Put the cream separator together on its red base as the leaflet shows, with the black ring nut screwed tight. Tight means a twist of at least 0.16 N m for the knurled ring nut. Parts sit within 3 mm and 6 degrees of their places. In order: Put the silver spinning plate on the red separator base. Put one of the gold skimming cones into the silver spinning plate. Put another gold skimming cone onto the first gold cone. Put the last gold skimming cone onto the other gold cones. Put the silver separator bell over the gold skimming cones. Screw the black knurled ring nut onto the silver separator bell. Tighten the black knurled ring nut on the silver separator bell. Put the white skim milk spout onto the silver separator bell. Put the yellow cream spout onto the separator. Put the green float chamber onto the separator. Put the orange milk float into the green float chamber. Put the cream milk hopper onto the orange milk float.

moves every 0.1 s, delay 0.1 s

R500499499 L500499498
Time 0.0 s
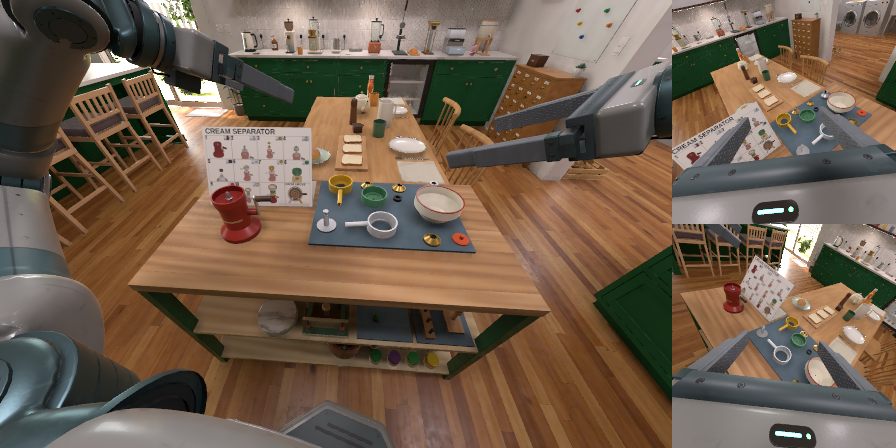C544 R560541341452552571576485563128e646569280 L468531378549547574583503444128e369551325 E518544

R500497499 L501497499
R500492498e500494500 L501492499e501494501
R501485498e500487500 L501484499e501485502
R501476498e500479500 L500475498e502478502
R501468498e499472501 L500468498e503473503
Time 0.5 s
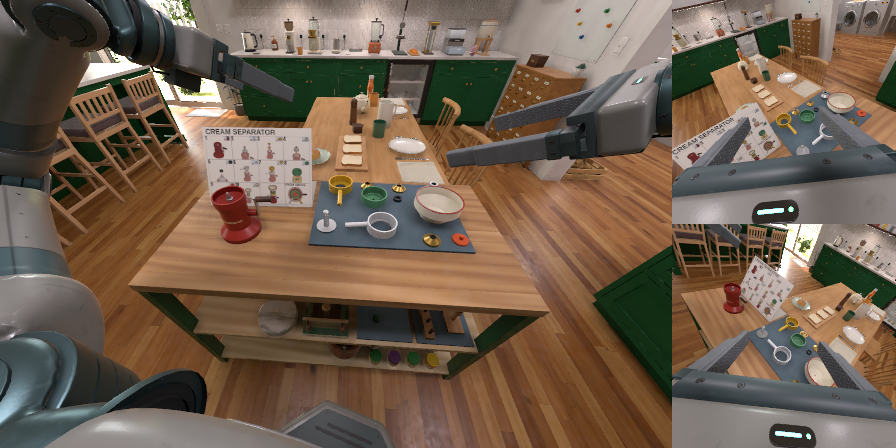C545 R560540341452552571576485563128e646568280 L468530378549547574583503444128e369550325 E518544

R500464498e499468502 L500464498e503470504
R500464499e499467501 L501464498e503468503
R500467499e500469500 L501466498e501468501
R500469499e500471500 L500468498e501470501
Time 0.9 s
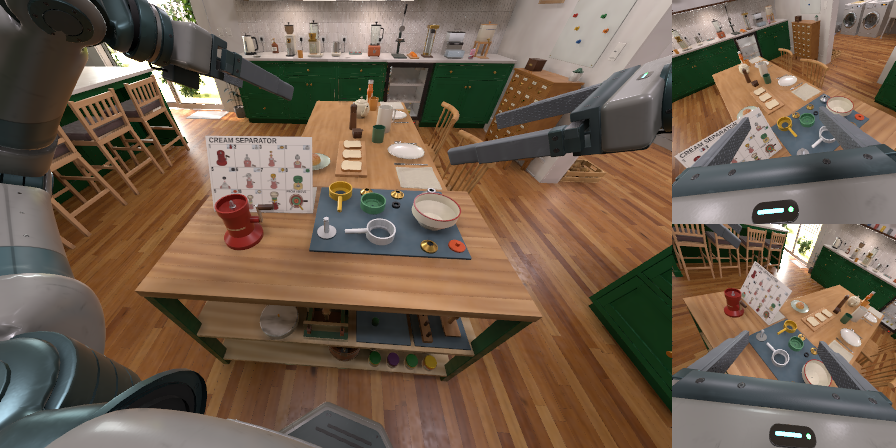C544 R560539341452552571576485563128e646568280 L468529378549547574583503444128e369551326 E518544

R501470498e500472500 L500470498e500471501
R500470498e500473500 L500471499e501472501
R500470498e500472500 L500470499e501471501
R500470499e500473500 L501470499e501472501
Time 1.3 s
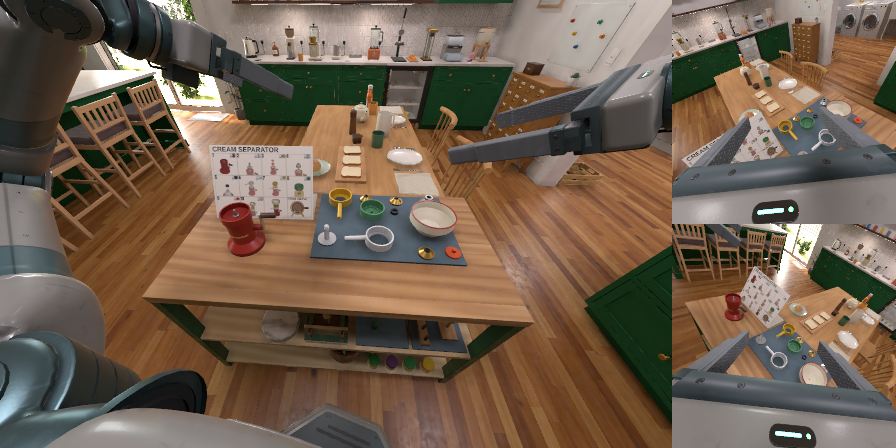C544 R560539341453552571576485563128e646566280 L468529378549547574583503444128e369549326 E518544

R500470499e500473500 L501470498e501472501
R501470499e500473500 L501470498e501472501
R501473498e500475500 L500473498e500473501
R501479498e500481498 L500479498e498477498
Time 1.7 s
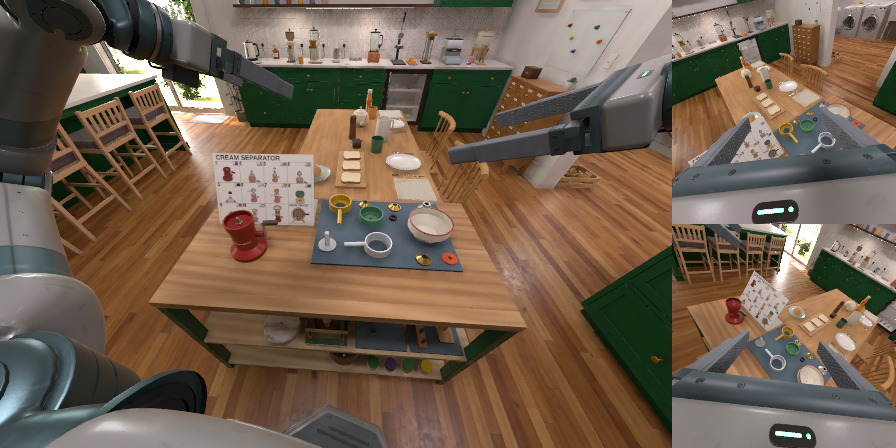C544 R560539341452552571576485563128e646567280 L468529378549547574583503444128e369550326 E518544

Re500489498 L500487498e498485498
hold
hold
R500498499
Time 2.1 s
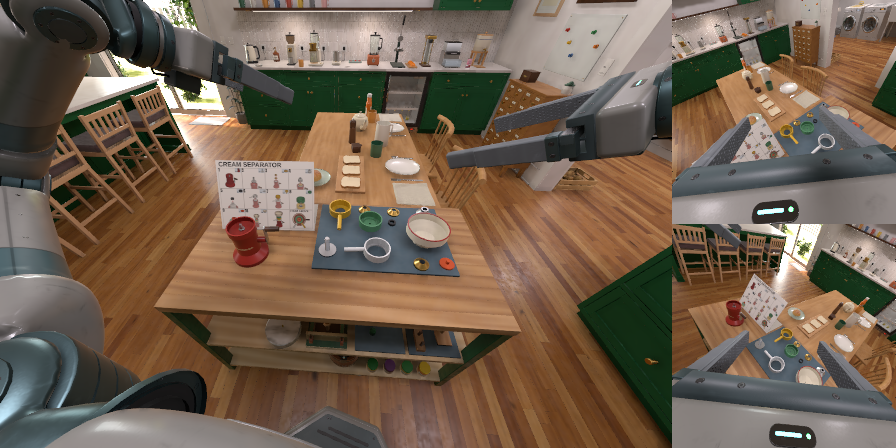C544 R560541341453552571576484563128e646569280 L468531378549547574583503444128e368551325 E518544

hold
hold
hold
hold
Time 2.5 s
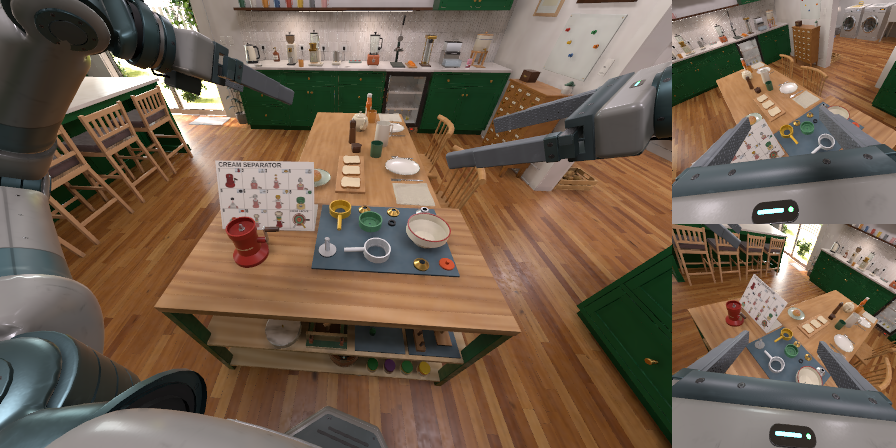C544 R560541341453552571576485563128e646569280 L468531378549547574583503444128e368551325 E518544

B501501507
L501498499 B504504518
B507507531
B510509543
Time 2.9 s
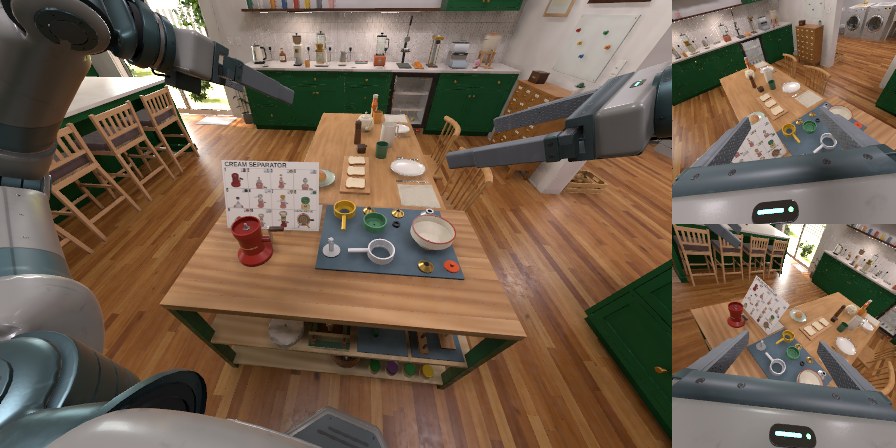C544 R560541341452552571576485563128e646569279 L468530378548547574583503444128e369551327 E518544

B512511555
B514514565
B515516572
B516516577
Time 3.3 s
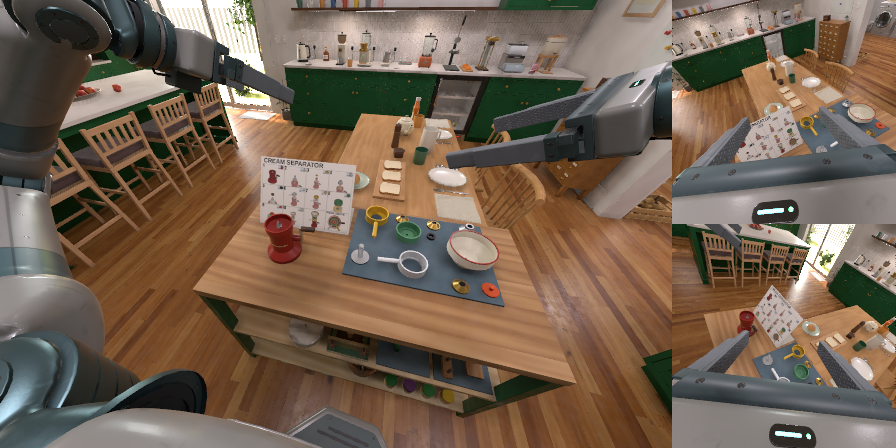C544 R560541341452552571576485563128e648569275 L468531378548547574583503444128e371551327 E518544

B516517580
B516517581
B516517579
B516516575
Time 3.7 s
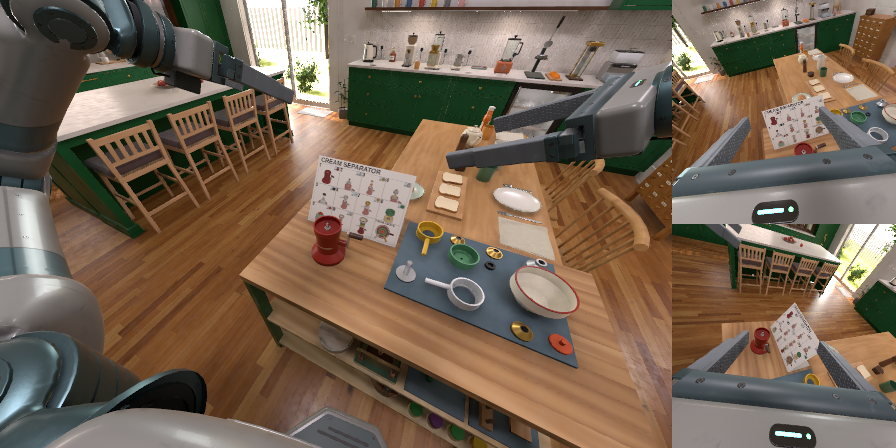C545 R560541341452552571576485563128e646569280 L468531378549547574583503444128e369551325 E518544

B514515568
B512512559
B510510548
B508507537
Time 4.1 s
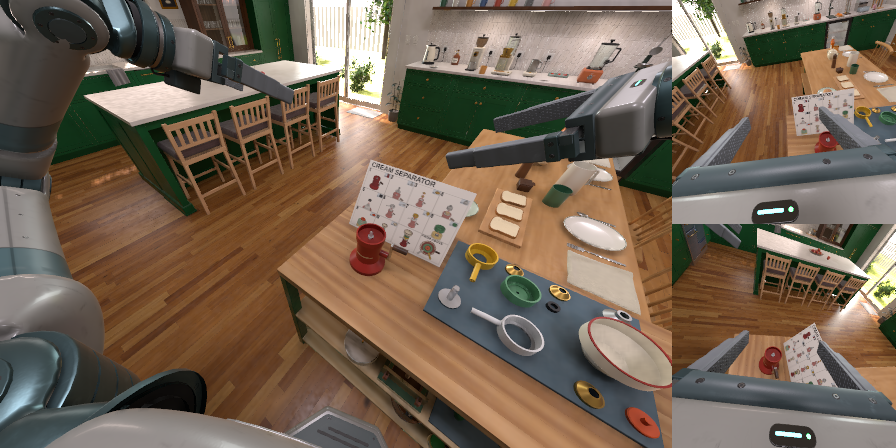C545 R560541341453553571576485563128e647569279 L468531378549547574583503444128e369551324 E518544

B505505524
hold
hold
hold
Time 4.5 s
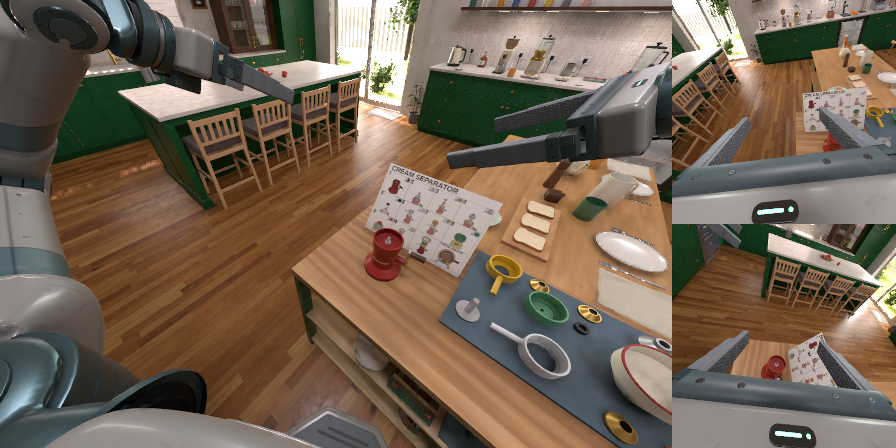C545 R560541341453552571576485563128e647569279 L468531378549547574583503444128e369551325 E518544

hold
hold
hold
E492501
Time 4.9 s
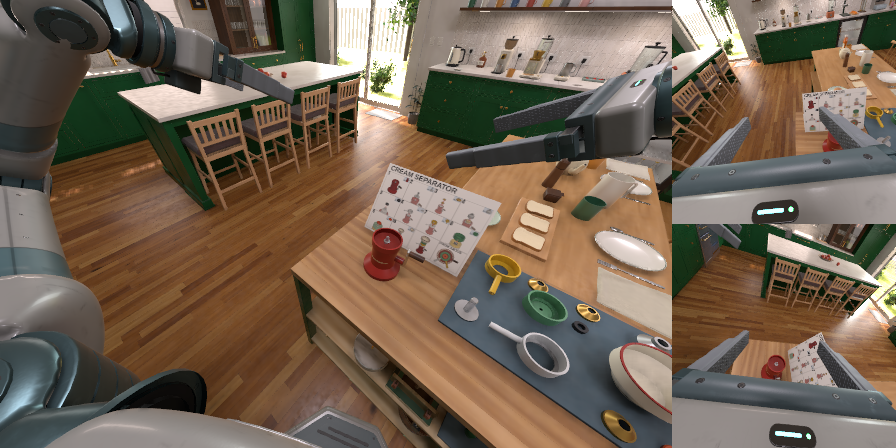C544 R560541341452552571576485563128e646569280 L468531378549547574583503444128e369551325 E518544

E470502
E437505
E403508
E376510
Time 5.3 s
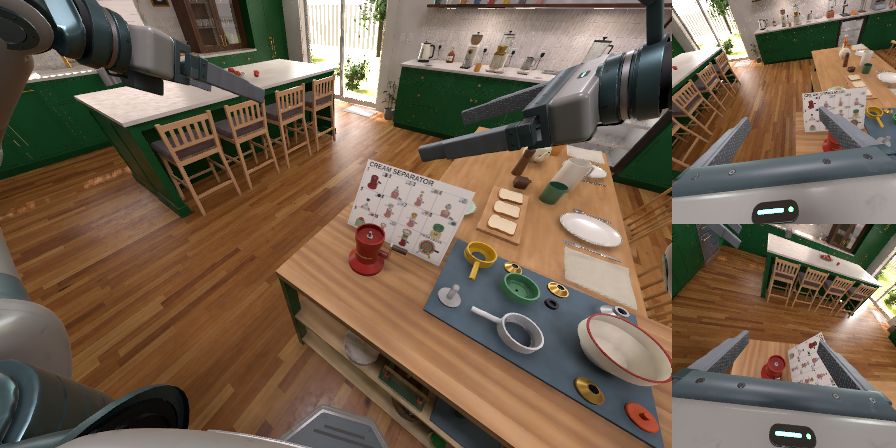C545 R544541348443552563567485573128e638569300 L447530372538547580590503456128e357551305 E510544

E361512
E362511
E379510
E410507
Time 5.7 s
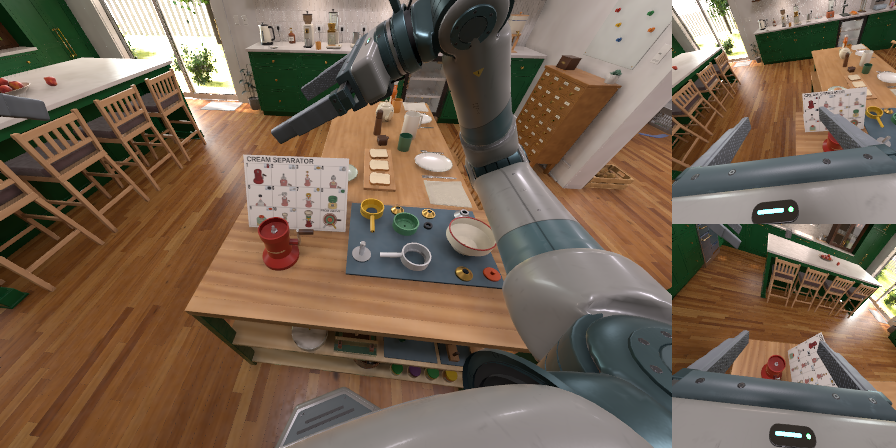C548 R476540352418552524518485597128e581568361 L381530322490547588599503510128e339550217 E478547

E447505
hold
hold
hold
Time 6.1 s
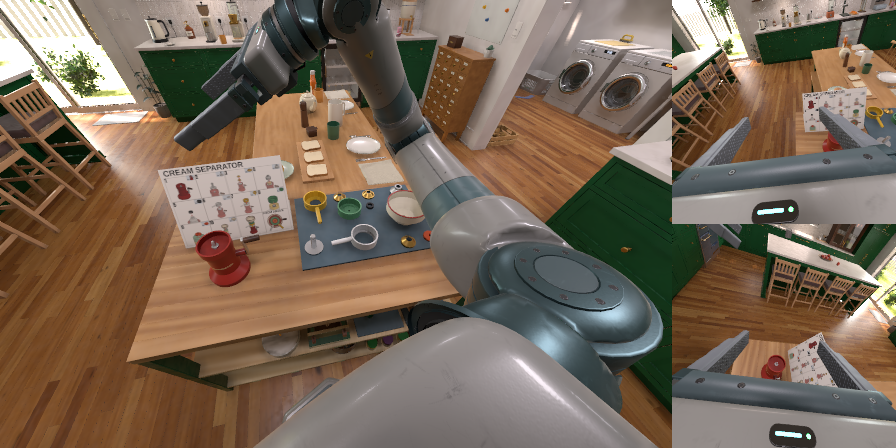C549 R447540342415552503494485599128e547568376 L363529290469547583594503534128e348550178 E464548

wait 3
R502500500
R501503502499501499500
R498512506497502497500
R495525512494504493500e503505499
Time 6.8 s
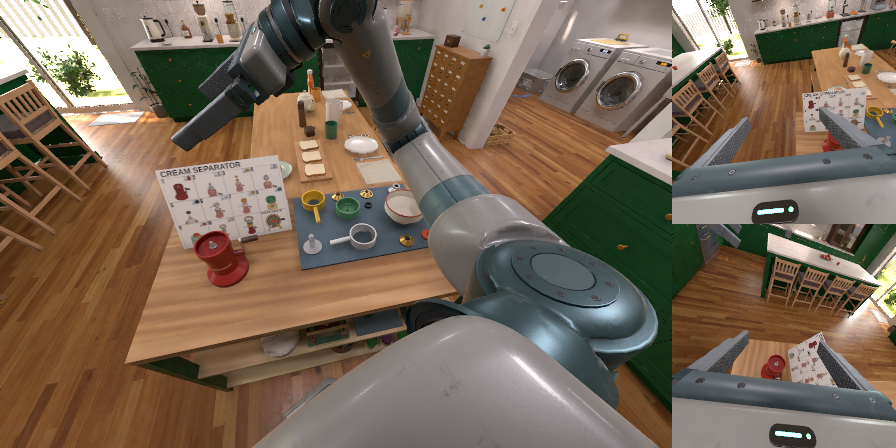C549 R447540342415553503494485599128e547568376 L363529289469547583594503534128e348550177 E464548

R492541519491507489500e507507499
R491557526489510485500e510508499
R493574533486513481500e511511498
R497590538485516478500e514513498
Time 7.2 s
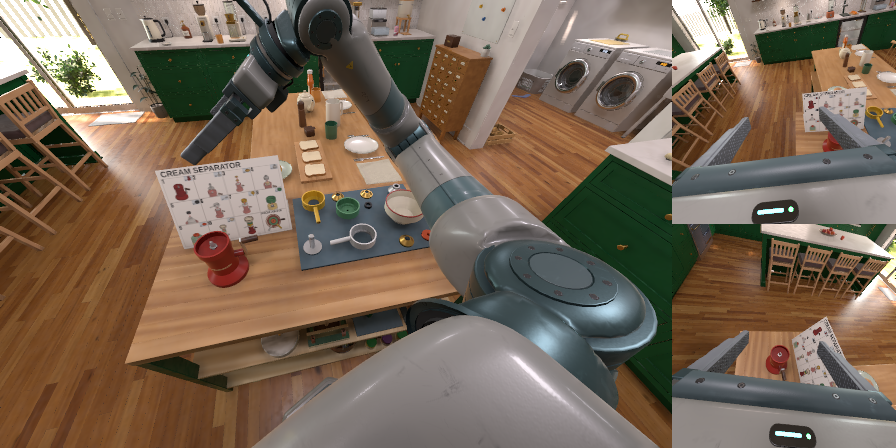C549 R444553348422563504500495600128e549570376 L363529289469547583594503534128e348550177 E464548

R504604542484519475500e515516497
R513616543484521473500e518516497
R524624543484523472500e519516496
R535629541486524471500e520515496
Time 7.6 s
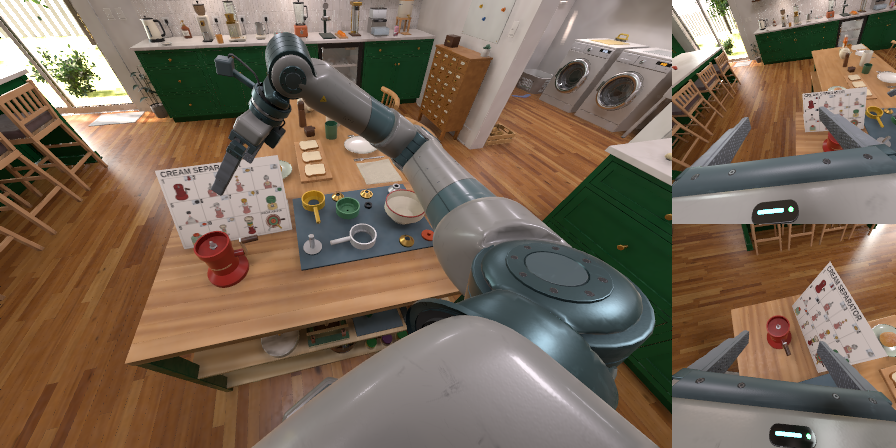C549 R445590363445584504524511597128e555575374 L363529289469547583594503534128e348550177 E464548

R547629538487524470500e520516495
R556623533490523471500e518514495
R563614528492522472500e518514495
R565601522494520475500e516512495
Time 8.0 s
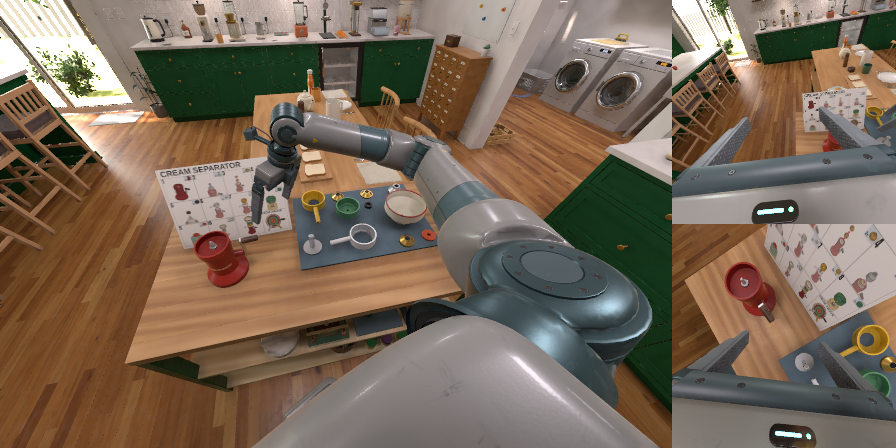C549 R458624373471596502547512587128e560579373 L363529289469547583594503534128e348550177 E464548

R563586517496517478500e514509496
R556568512497514482500e511508496
R545550509498510486500e508506497
R530531505499506491500
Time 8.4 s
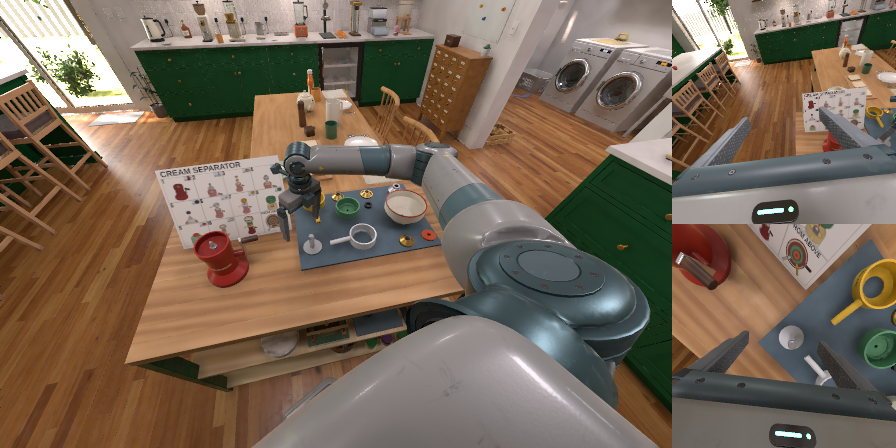C549 R478653379496600500565503576128e566583371 L363529289469547583594503534128e348550177 E464548

R517516502500503495500
hold
hold
hold
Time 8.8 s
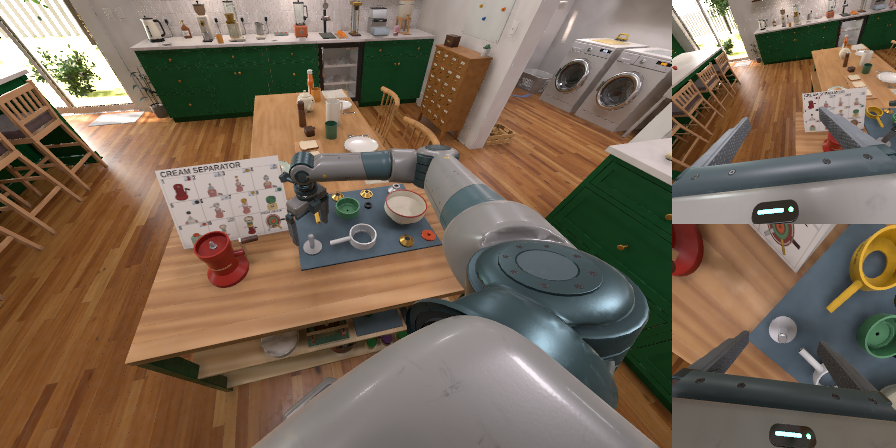C549 R482657379500600500567500574128e566583371 L363529289469547583594503534128e348550177 E464548

hold
hold
hold
R501498499
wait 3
R501500499500500500460
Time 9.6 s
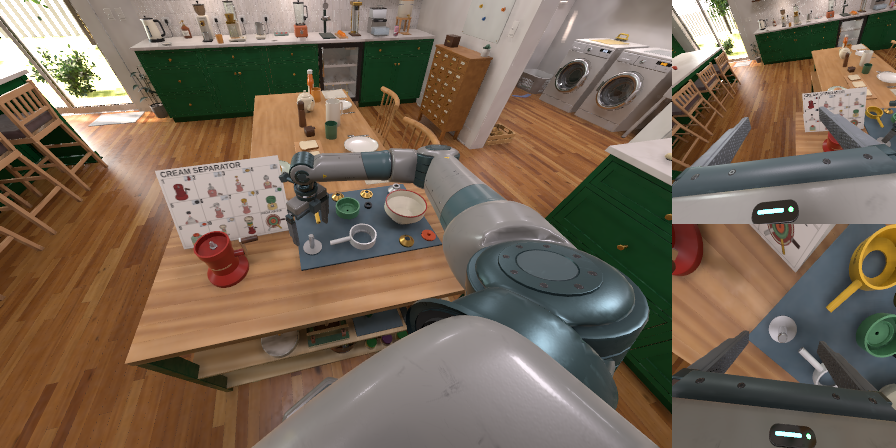C549 R482657379500600500567500574128e567583371 L363529289469547583594503534128e348550177 E464548

R500507498500500500460
R500515497500500500460
R500524497500500500460
R500528498500500500472
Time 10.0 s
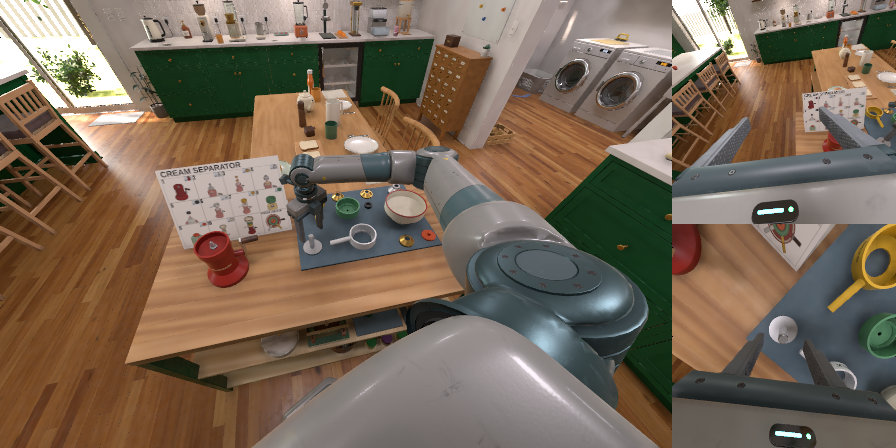C549 R482660379500600500567500574047e566585371 L363529289469547583594503534128e348550177 E464548

R500525499
R501520499
hold
hold
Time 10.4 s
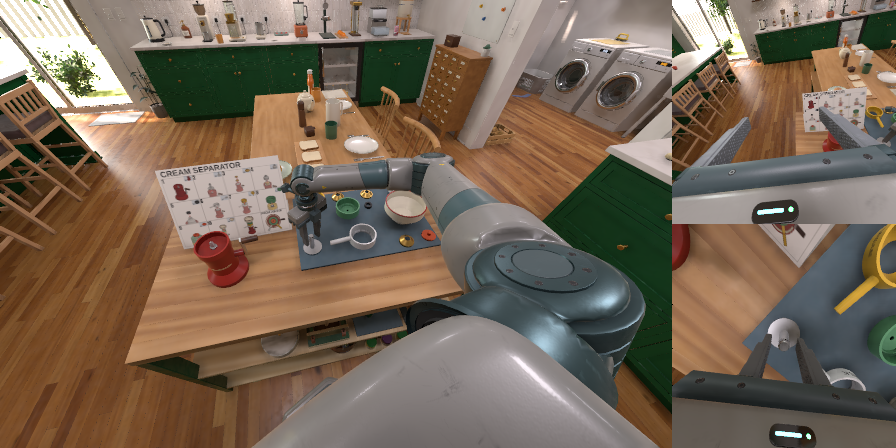C549 R481667379500600500567500574045e565588370 L363529289469547583594503534128e348550177 E464548

hold
hold
R501500500500500500460
R501500500500500500460
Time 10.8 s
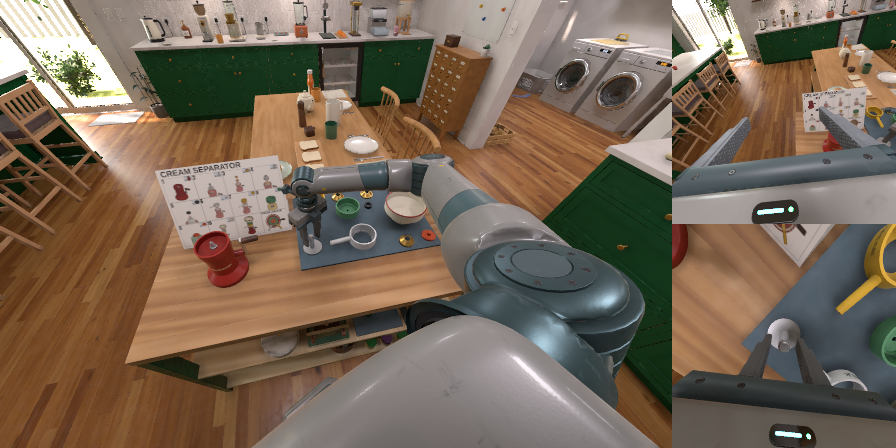C549 R481668379500600500567500574031e565589370 L363529289469547583594503534128e348550177 E464548

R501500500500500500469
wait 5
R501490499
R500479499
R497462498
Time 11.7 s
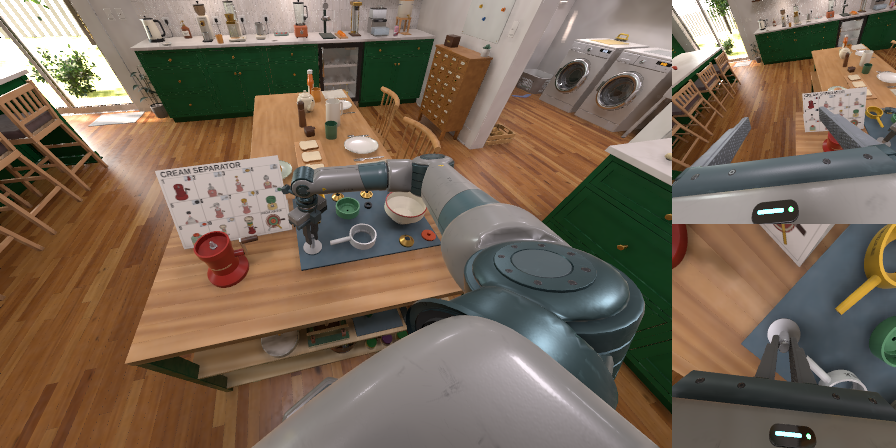C549 R482668379500600500567500574019e565589370 L363529289469547583594503534128e348550177 E464548

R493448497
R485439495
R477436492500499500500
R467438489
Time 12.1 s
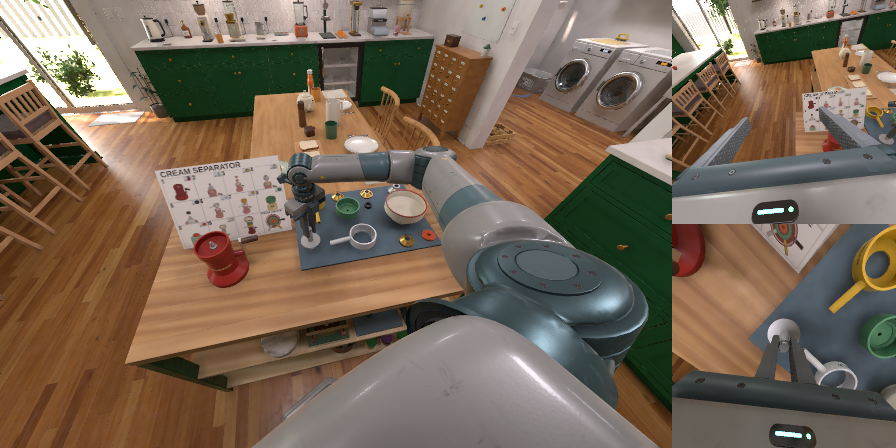C549 R480655378500600500567500574019e565583371 L363529289469547583594503534128e348550177 E464548

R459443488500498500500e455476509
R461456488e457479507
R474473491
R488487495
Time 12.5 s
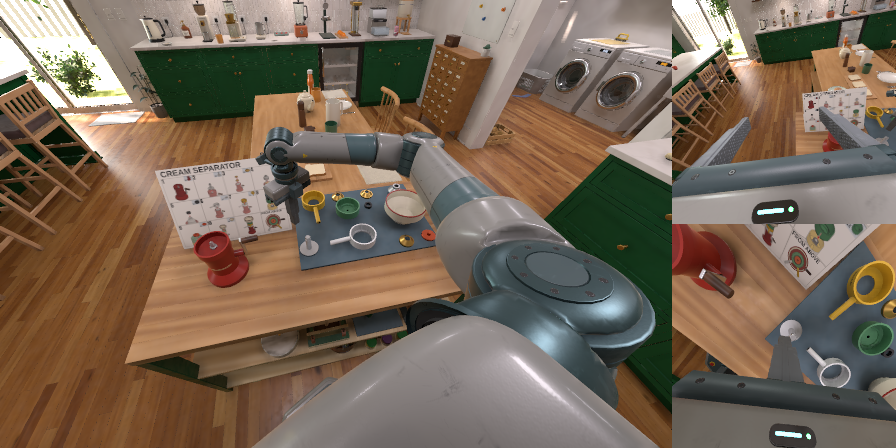C549 R467636375500600500566500575000e551575375 L363529289469547583594503534128e348550177 E464548

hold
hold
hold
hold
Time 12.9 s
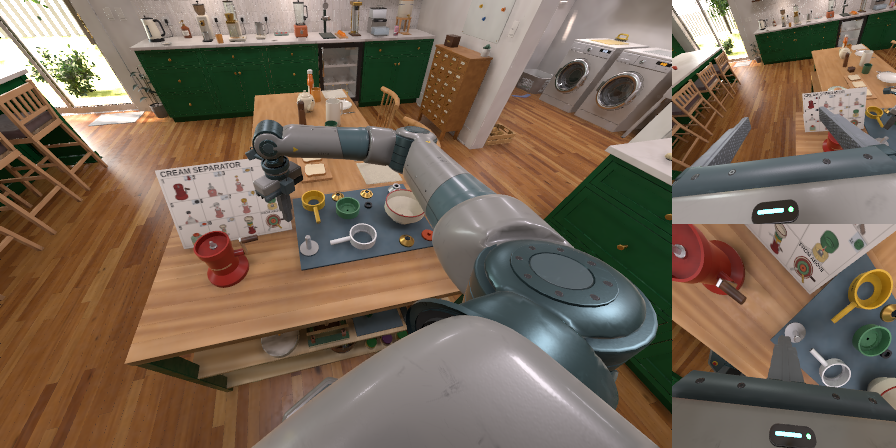C549 R465634374500600500566500575000e550574375 L363529289469547583594503534128e348550177 E464548

R508503501
R517509503
R528523506
R534536508500499500500
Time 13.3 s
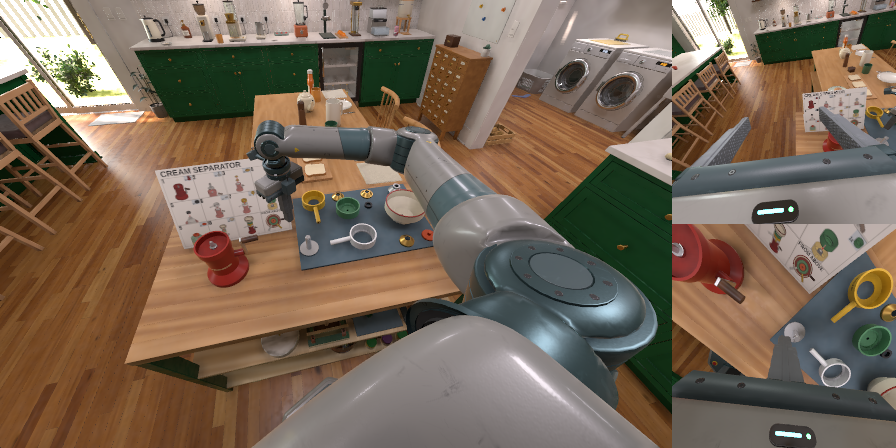C549 R468635374500600500566500575000e554575375 L363529289469547583594503534128e348550177 E464548

R533547508
R527551507500499500540
R518545504500499500540
R510535502500500500540
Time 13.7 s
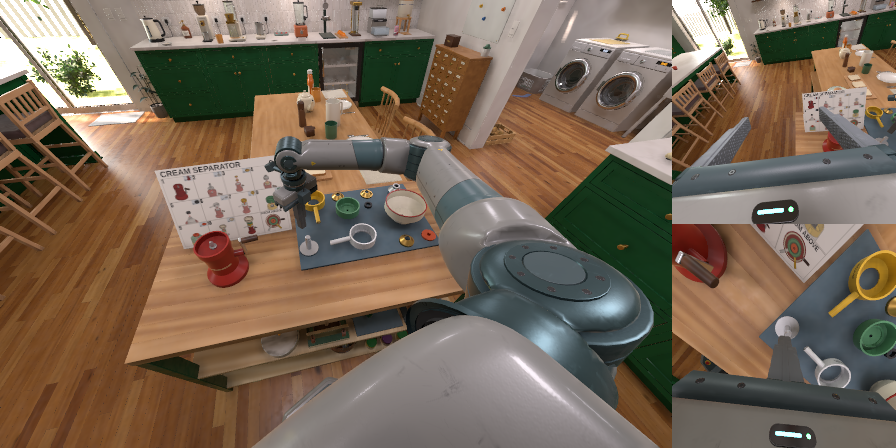C549 R477649377500600500565500576018e562581372 L363529289469547583594503534128e347550177 E464548

R505522500500500500511
hold
hold
hold
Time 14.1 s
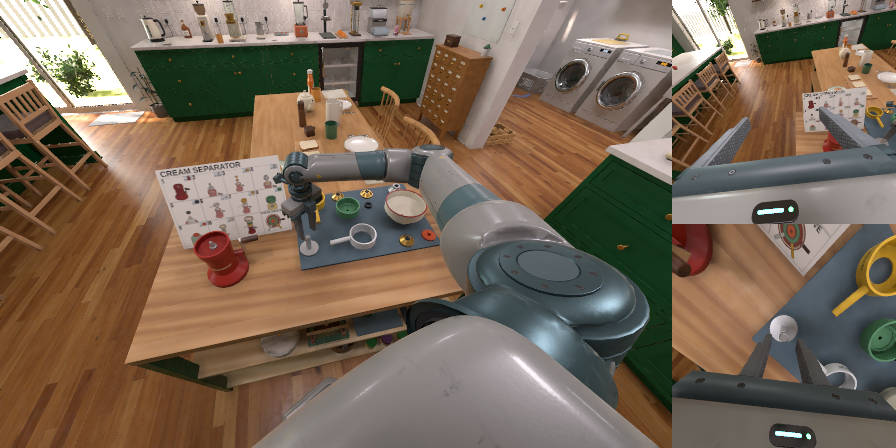C549 R478656377501600500565500576045e563584372 L363529289469547583594503534128e348550177 E464548

hold
hold
R500507500
R500515499
R500524499
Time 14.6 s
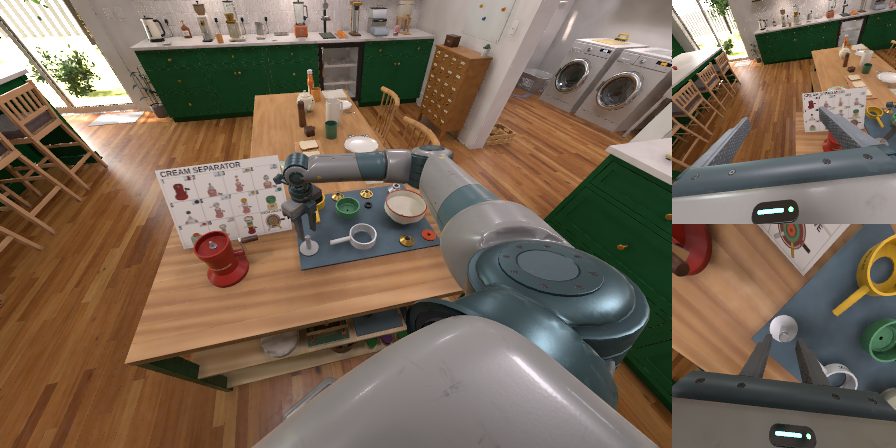C549 R478657377500600500565500576045e563585371 L363529289469547583594503534128e348550177 E464548

R501527499
R501524500
R501519499
hold
